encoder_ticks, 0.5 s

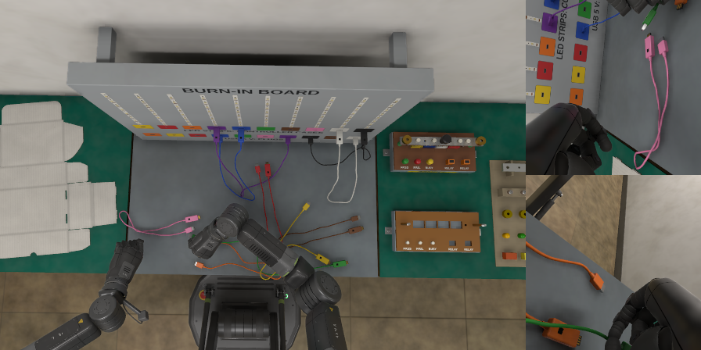R joints 38 3 -56 76 74 -82 -113, 350 122 43, 19 40 -90, -91 42 0, 0, tips 17 40 108, 19 52 108, 7 45 63, -10 43 56, -22 42 51. L joints -14 77 -29 138 -4 -55 33, 320 333 109, 33 47 -82, -82 58 0, 17, tips 17 -25 106, 17 -69 108, 6 -43 74, -10 -40 66, -22 -39 60. Torso joints 382. Base. Camera 402 -62 1275, 13 -1 -99, 1 -100 1
2477,2080,1416,2908,2890,1112,765,0,17,40,108,19,52,108,7,45,63,-10,43,56,-22,42,51,1889,2927,1715,3620,2003,1417,2427,17,17,-25,106,17,-69,108,6,-43,74,-10,-40,66,-22,-39,60,382,0,0,2048

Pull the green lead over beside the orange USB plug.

2483,2022,1314,2811,2918,1189,704,1,19,55,98,21,39,100,7,45,63,-11,42,56,-22,42,51,1890,2924,1714,3619,2003,1417,2425,17,17,-25,107,17,-69,108,7,-44,74,-10,-40,66,-21,-39,60,383,0,0,2048
